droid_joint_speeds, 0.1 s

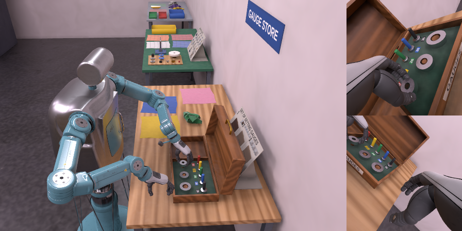R joints 62 84 -71 130 55 -52 43, 411 -316 169, 0 1 -100, 97 24 0, 61, tips 15 9 125, 24 85 126, 7 85 126. L joints 65 21 -85 95 30 -67 62, 497 13 63, 0 0 -100, -94 34 0, 32, tips 16 -22 124, 24 -69 125, 7 -68 125. Torso joints 379. Base. Camera 552 -1202 1143, -8 84 -53, 100 10 0

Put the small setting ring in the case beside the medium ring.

[0.00, 0.00, 0.00, 0.00, 0.00, 0.00, 0.00, 0.37, 0.000, 0.000, 0.000, 0.000, 0.000, 0.000, 0.000, 0.000, 0.000, -0.04, -0.01, -0.01, -0.05, -0.04, 0.05, 0.00, 0.82, 0.000, 0.000, 0.000, 0.000, 0.000, 0.000, 0.000, 0.000, 0.000, 0.000, 0.000, 0.000, 0.00]
